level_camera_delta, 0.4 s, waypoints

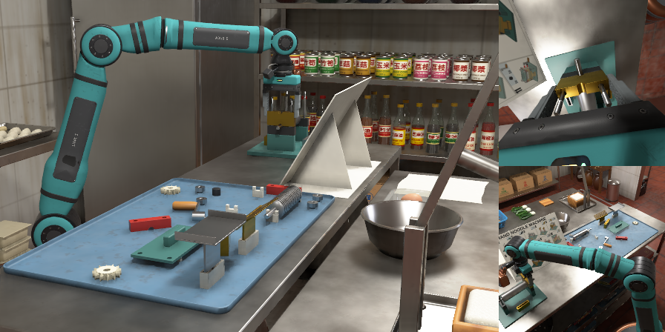R 102 355 2092, 0 100 0, -94 0 34, 90. Base. Camera 495, 0 25 97, 100 0 0

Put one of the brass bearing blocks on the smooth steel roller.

R501502500500500500515 B500500500
